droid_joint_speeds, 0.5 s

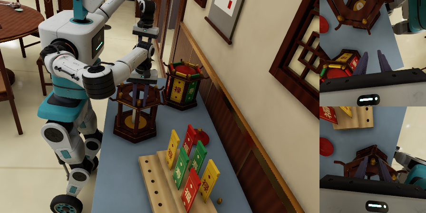R joints 105 46 -93 120 -78 91 -24, 378 -168 236, 1 0 -100, -99 -13 -1, 34. L joints 142 38 -118 118 -51 80 149, 350 150 328, 0 0 -100, -99 13 0, 35. Torso joints 383. Base. Camera 431 -1027 834, 4 82 -57, 99 5 15

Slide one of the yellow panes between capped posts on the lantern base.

[0.15, 0.00, 0.14, -0.13, 0.18, 0.19, -0.09, 0.73, 0.00, 0.00, 0.00, 0.00, 0.00, 0.00, 0.00, 0.73, 0.000, 0.000, 0.000, 0.000]
